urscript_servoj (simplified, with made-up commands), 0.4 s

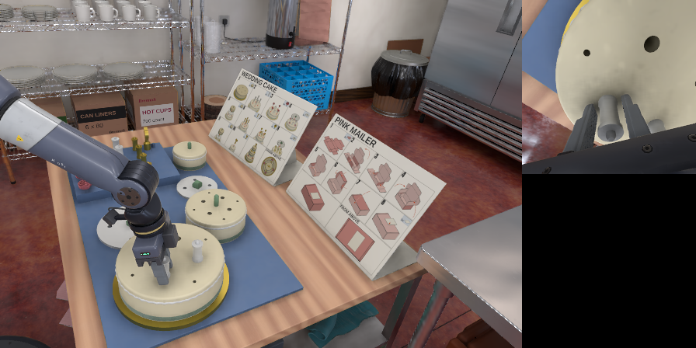R joints 29 43 77 3 49 -3, 551 -249 877, 17 -7 -98, 46 89 1, 35. Torso joints 450. Base. Camera 410 -829 1502, 44 72 -53, 88 -47 9
servoj([0.5114, 0.7502, 1.3431, 0.0466, 0.8587, -0.0592])
rq_move(175)
set_torso([0.450])
set_base([0.000, 0.000, 0.0000])

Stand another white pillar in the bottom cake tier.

servoj([0.5112, 0.7064, 1.3202, 0.0449, 0.9254, -0.0557])
set_base([0.000, 0.000, -0.0003])
